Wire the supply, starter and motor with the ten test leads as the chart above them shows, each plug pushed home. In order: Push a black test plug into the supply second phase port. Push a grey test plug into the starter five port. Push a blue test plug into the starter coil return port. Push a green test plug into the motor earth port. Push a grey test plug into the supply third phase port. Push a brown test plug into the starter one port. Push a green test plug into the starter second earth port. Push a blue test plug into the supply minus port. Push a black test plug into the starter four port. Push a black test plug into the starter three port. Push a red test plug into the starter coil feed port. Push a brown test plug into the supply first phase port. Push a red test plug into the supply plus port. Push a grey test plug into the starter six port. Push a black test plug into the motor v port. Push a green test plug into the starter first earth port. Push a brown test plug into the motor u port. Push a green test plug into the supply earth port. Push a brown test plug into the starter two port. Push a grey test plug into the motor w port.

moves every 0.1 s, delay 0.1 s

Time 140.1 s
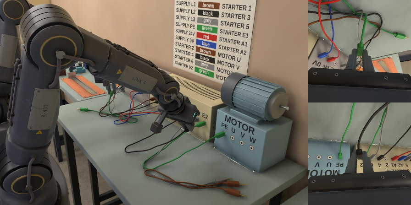C523 R529605446540578549423500563012e454520373 L456607533504587549400500509012e388517484

R533500469499511499500 L534499498500530499500
R534500469499511500500 L535499499500530499500
R533500471500510500500 L535499499500530499500
R533504480500510500500 L536501500500530500500
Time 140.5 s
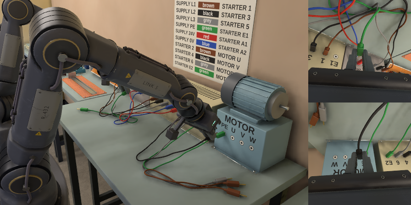C523 R544606433547578541434500575012e456522373 L472606532526587543414500551012e389518489

R532508492500510500500 L536503503500529500500
R526511503500507499500 L531508509500524499500
R518511508500505499500 L523512512500518499500
R510511507 L514514509500509499500
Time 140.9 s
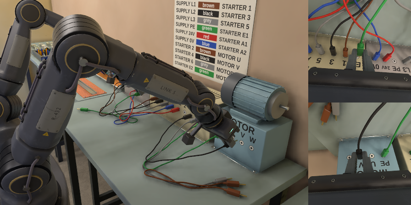C523 R557610430552578536444500583012e464525377 L486609534540587530440500580012e394522498

R504510504 L507513505
R501506500 L503508502501501500500
R499502500
L499499500500500500500
